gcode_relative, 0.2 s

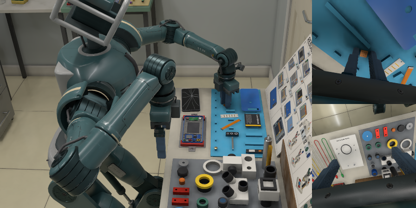R 270 -306 327, 0 0 -100, -1 100 0, 110. L 444 302 17, 0 0 -100, 56 -83 0, 22. Base. Camera 397 -1193 1061, -13 81 -57, 99 11 -6

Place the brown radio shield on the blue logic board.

T2 G91 G1 X-0.1 Y-0.1 Z-0.4 A0.0 B0.0 C0.0 S20.0
